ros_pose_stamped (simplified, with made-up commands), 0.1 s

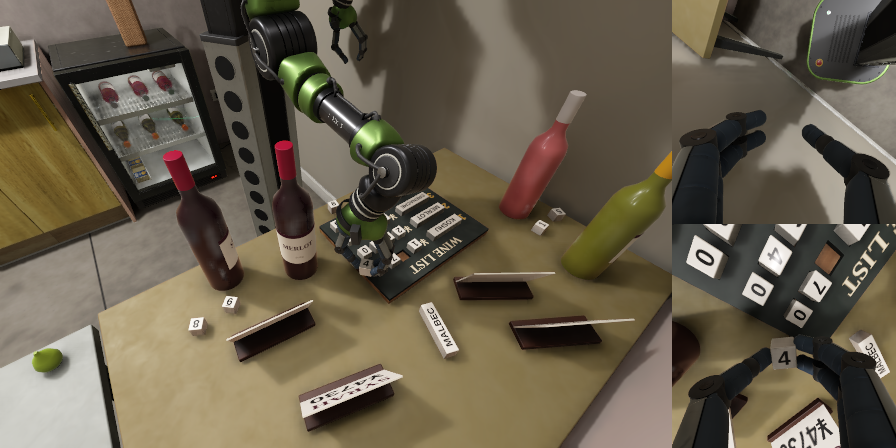R 420 -454 893, 15 -1 -99, 98 11 15, 20, tips 0 -19 145, 12 18 147, -12 18 147. L 119 224 1045, 32 0 -95, -95 0 -32, 36, tips 0 27 145, 12 -26 146, -12 -26 146. Base. Camera 516 -819 1389, -28 64 -72, 92 40 -1
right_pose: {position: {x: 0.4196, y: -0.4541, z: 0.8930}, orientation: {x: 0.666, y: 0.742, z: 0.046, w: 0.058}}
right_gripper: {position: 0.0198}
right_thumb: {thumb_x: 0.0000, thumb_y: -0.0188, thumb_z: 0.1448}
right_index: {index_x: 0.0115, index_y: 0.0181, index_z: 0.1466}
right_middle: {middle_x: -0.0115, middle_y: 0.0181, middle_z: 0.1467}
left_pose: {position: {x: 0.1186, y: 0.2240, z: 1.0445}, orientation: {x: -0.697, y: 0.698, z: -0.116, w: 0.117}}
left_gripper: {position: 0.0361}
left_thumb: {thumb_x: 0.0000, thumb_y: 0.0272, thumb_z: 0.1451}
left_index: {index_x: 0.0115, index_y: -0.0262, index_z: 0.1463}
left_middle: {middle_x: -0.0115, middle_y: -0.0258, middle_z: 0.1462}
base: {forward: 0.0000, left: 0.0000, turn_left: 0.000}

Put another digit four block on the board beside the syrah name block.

right_pose: {position: {x: 0.4119, y: -0.4052, z: 0.8986}, orientation: {x: 0.824, y: 0.556, z: 0.060, w: 0.087}}
right_gripper: {position: 0.0053}
right_thumb: {thumb_x: 0.0000, thumb_y: -0.0103, thumb_z: 0.1421}
right_index: {index_x: 0.0115, index_y: 0.0106, index_z: 0.1444}
right_middle: {middle_x: -0.0115, middle_y: 0.0106, middle_z: 0.1446}
left_pose: {position: {x: 0.1186, y: 0.2239, z: 1.0445}, orientation: {x: -0.697, y: 0.698, z: -0.116, w: 0.117}}
left_gripper: {position: 0.0359}
left_thumb: {thumb_x: 0.0000, thumb_y: 0.0264, thumb_z: 0.1450}
left_index: {index_x: 0.0115, index_y: -0.0262, index_z: 0.1459}
left_middle: {middle_x: -0.0115, middle_y: -0.0259, middle_z: 0.1461}
base: {forward: -0.0001, left: 0.0000, turn_left: 0.000}
